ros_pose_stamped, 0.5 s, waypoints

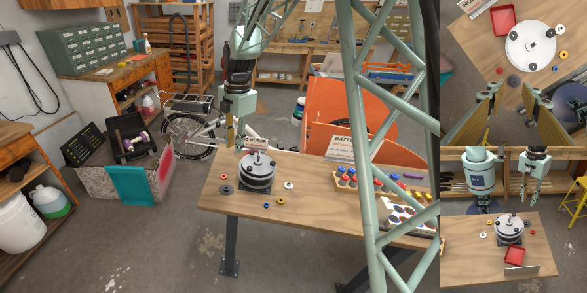R 688 423 246, 1 0 -100, -54 -84 -1, 41. Base. Camera 61 241 732, 74 29 -60, 36 -93 0
pose: {position: {x: 0.6876, y: 0.4225, z: 0.2456}, orientation: {x: -0.960, y: 0.281, z: -0.003, w: 0.003}}
gripper: {position: 0.0413}
base: {forward: 0.0000, left: 0.0000, turn_left: 0.000}

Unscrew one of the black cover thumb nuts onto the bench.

pose: {position: {x: 0.7966, y: 0.3736, z: 0.2332}, orientation: {x: -0.779, y: 0.627, z: -0.001, w: 0.001}}
base: {forward: -0.0001, left: -0.0006, turn_left: 0.000}
